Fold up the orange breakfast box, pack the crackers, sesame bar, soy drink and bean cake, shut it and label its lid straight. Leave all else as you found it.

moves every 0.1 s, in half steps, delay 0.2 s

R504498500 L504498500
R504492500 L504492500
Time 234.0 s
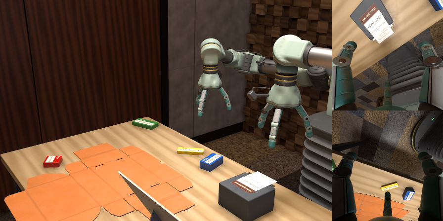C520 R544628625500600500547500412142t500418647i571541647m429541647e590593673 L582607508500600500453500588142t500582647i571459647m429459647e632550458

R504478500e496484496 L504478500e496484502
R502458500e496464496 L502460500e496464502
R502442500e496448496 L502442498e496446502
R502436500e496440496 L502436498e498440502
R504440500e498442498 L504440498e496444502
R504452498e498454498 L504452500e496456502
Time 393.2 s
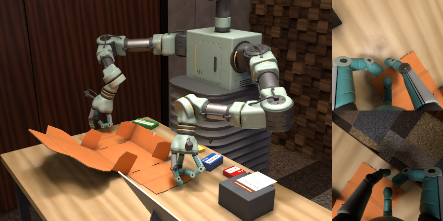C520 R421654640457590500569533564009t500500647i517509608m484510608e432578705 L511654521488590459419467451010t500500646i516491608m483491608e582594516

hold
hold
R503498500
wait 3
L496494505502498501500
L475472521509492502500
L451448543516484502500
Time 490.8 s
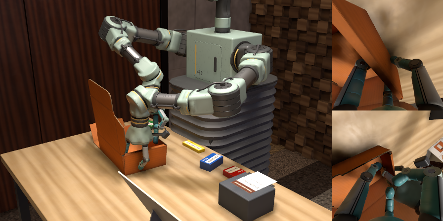C520 R487634568504582443471446421025t500477655i517509608m485513609e447551648 L475654551494600500556504417014t500515645i512494645m486492645e544586526

R440462598t500512495 Lt500499500m498500501
R444464593
R460474570 Lt500497499i499501500m500502500
R478484541
hold
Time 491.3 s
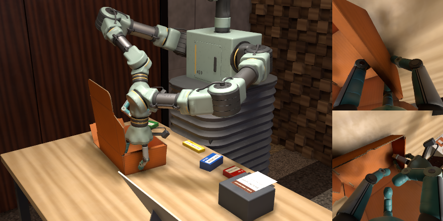C520 R476626586504582443471446421010t500499647i517509608m484510609e440544669 L475653551494600500556503417016t500516646i512494645m484491646e544586526

Lt500498499i500501500m500501500
Lt500499500i501500500m499500500
hold
R502498501500504497500 Li501499500m499500500
R508500496501526486500 L502498501500498500500t501500500i501499501
R515500491502550471500e494528482 L502498501500496500500m499500501
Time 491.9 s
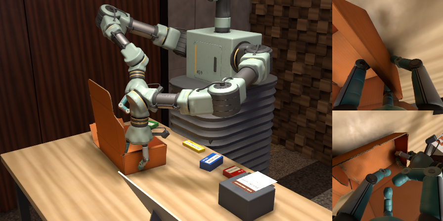C520 R474625589504582443471446421009t500500647i517509608m484510609e440542675 L475653551494600500556503417016t500516646i513493645m484491646e544586526

R521502486504570460500 L502498501500494500500m499500500
R522502485505578455500 L502498501500494500500
R525502484505582453500 L502498501500494500500
R525500484502584453500 L502498501500494500500
R525500484502586453500 L502498501500494500500
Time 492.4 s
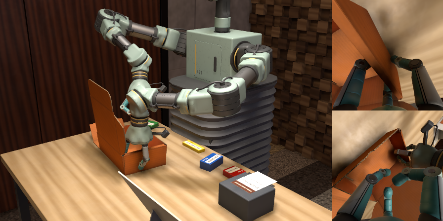C520 R476626587501583444440456434009t500500647i517509608m484510609e438547672 L475653551494600500558503419018t500516646i514492646m484490646e544586526

R522502485499586453500 L502498501500494500500
R522502485499586453500 L502498501500492500500
R522502485498586455500
R525500484498586455500 L502498501500492500500
R525502484496586453500e508540461
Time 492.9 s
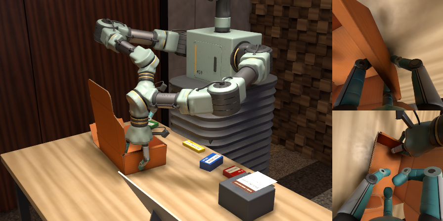C520 R480626584496584446406479474009t500500647i517509608m484510609e438556666 L475653551494600500561503421018t500516646i514492646m484489646e544585526

R525502484495586455500e507544462
R522502485494586457500e511542460
R524500483494586457500
R522500485492582458500
R517500491494560469500
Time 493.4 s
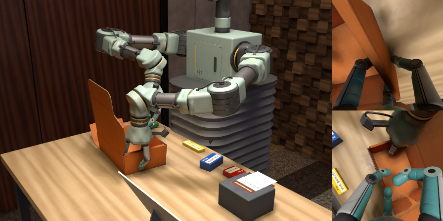C520 R484627581491585448408512536009t500500647i517509608m484510609e439564658 L475653551494600500564503423018t500516646i514492646m484489646e544585526

hold
hold
hold
R502498501500502500500
hold
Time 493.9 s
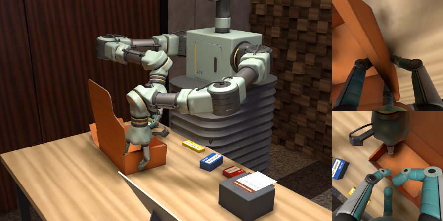C520 R487628579488585449431530566009t500500647i517509608m484510609e441570653 L475653551494600500564503423018t500516646i514492646m484489646e544585526

R502498501
R502498501500504497500
R508500496497526488500
R515500491494550475500
R520500488492570465500
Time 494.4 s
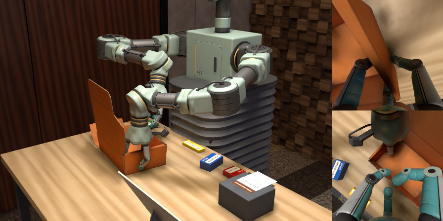C520 R487628578487585449432530567009t500500647i517509608m484510609e441570652 L475653551494600500564503423018t500516646i514492646m484489646e544585526

R522500485488582460500
R524502486487586459500e523536462
R524502486487588459500e522508459
R524500486486586460500e523488462
R522500485484584462500e524482463
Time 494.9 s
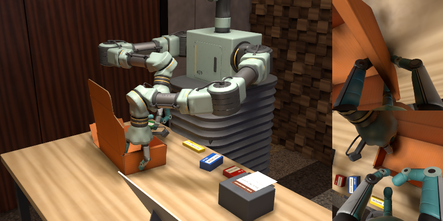C520 R490628576484586451474544586009t500500647i517509608m484510609e444576647 L475653551494600500564503423018t500516646i514492646m484489646e544585526

R517504478487568469500e526486464
R511510473490550477500e520490472
R503512467 Lm500501500
R499514463498514493500
R497516462
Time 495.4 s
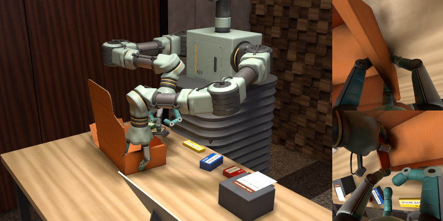C520 R494629573480586453526551582009t500500647i517509608m484510609e449573639 L475654551494600500564503423018t500516646i514492646m484489646e544585526

R497516462
R498512473
hold
hold
R500498500
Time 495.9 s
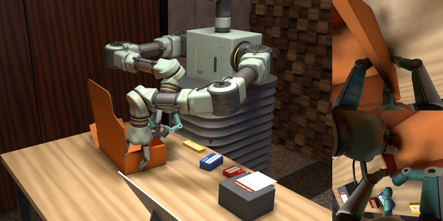C520 R493633565479586453535551578009t500500647i517509608m484510609e451575636 L475654551494600500564503423018t500516646i514492646m484489646e544585526

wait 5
R499496504
hold
hold
hold
hold
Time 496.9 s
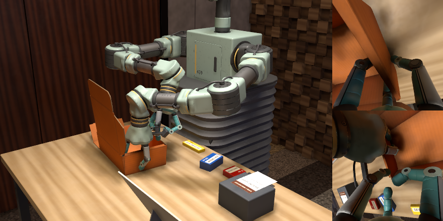C520 R493633564479586453535551578009t500500647i517509608m484510609e452575635 L475654551494600500564503423018t500516646i514492646m484489646e544585526

R504500498499506502500 L500496503499508502500t500497499i496502498m503504499
R505504494499512502500e512494484 L500496503499518502500t500493497i491505495m508507496
R507508491500518500500e519490477 L502498501500520500500t500489495i486508492m513509493
R509508489500518500500e523486475 Lm512508493
R506504492500514500500e515492481 L502496501500508500500t500489495i492507495m508507496
Re512494489 L500496503t500489495m504506498
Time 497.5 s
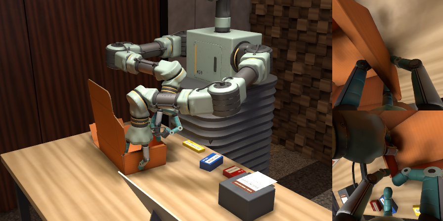C520 R493634563477586454539551577009t500500647i517509608m484510609e453575633 L475654551494600500559503419010t500515646i508494644m489492644e544586526

Li494508496m503506498
hold
hold
Lt500488494i494509495
hold
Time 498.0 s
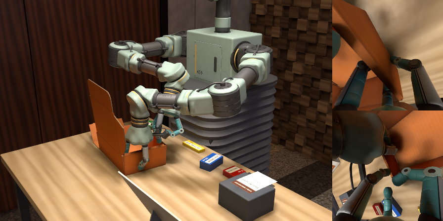C520 R494635562474586456543551574009t500500647i517509608m484510609e456573631 L475654551494600500556503417007t500514646i507494644m492493643e544586526

hold
Li495510494m502507497
R500498503
R500506503
R501512506e500504500
R501516506 Lt500489494i496511495m502506498
R501516506e500496500
R502516504e501500498
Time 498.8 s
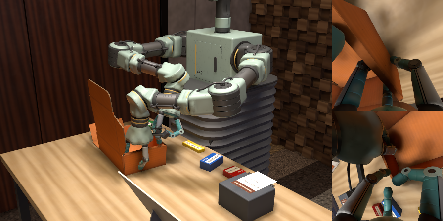C520 R494636562474586456543551574009t500500647i517509608m484510609e456573631 L475654551494600500556503417006t500514646i507495643m492493643e544586526

R502518504 Lt500488494m501506498
R500522503
R499528504t500501499
R499532504t500502499
R499534504 Li497511496m500505499
